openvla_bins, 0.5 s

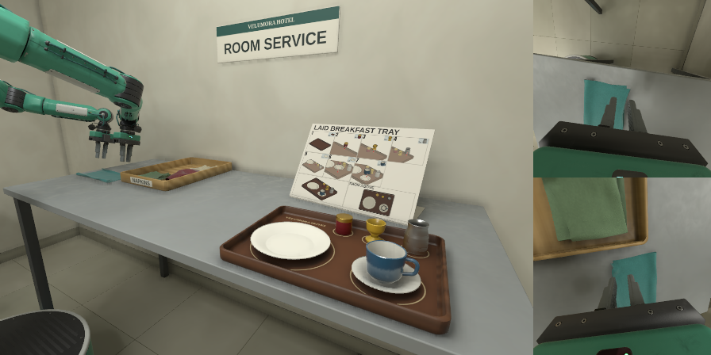R -667 -86 1311, -10 99 4, -43 -1 -90, 21. L -856 -111 1432, -13 99 5, 54 3 84, 21. Base. Camera 335, 0 -97 -25

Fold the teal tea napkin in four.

116 129 117 137 93 120 55 128 125 128 133 166 129 55 128 128 128
